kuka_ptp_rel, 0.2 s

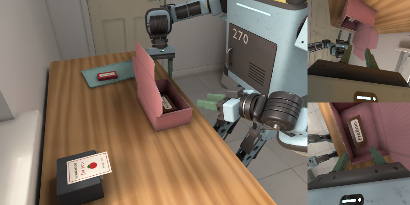R joints 77 41 -69 116 78 -82 -16, 414 -109 981, 4 34 -94, 100 -10 1, 66. L joints 17 36 6 127 91 -72 140, 396 198 1059, 35 -86 -36, 93 37 2, 39. Torso joints 494. Base. Camera 727 626 1434, -28 -75 -60, -94 35 1

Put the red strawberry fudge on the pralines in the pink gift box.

R: PTP_REL {A1 -1.85, A2 9.28, A3 2.02, A4 4.45, A5 0.49, A6 2.17, A7 3.34}
R: GRIP(68.0)
L: PTP_REL {A1 0.08, A2 0.02, A3 0.00, A4 0.12, A5 -0.03, A6 0.00, A7 0.13}
